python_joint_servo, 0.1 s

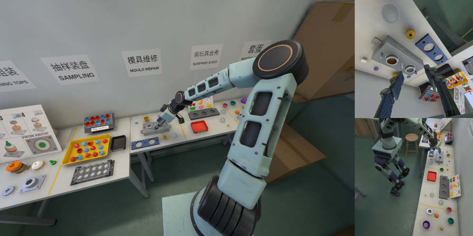R joints 43 46 58 119 -18 17 -51, 514 173 922, 23 54 -81, -92 39 0, 58. Torso joints 358. Base. Head -9 46. Camera 0 123 1495, 69 -10 -72, -15 -99 0
arm.servo_j([0.751, 0.806, 1.012, 2.071, -0.311, 0.301, -0.888])
arm.gripper.move(0.058)
torso.move(0.358)
base.move(0.000, 0.000, 0.000)
head.move(-0.148, 0.805)

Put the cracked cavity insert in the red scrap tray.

arm.servo_j([0.744, 0.740, 0.956, 2.092, -0.263, 0.219, -0.795])
arm.gripper.move(0.053)
head.move(-0.146, 0.805)
